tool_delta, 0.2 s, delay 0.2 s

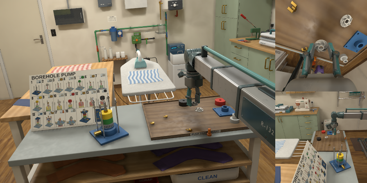R 238 473 1078, 0 100 0, 85 0 53, 41. Camera 581, -3 35 94, 100 8 0

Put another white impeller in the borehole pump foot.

R539401458500500500496
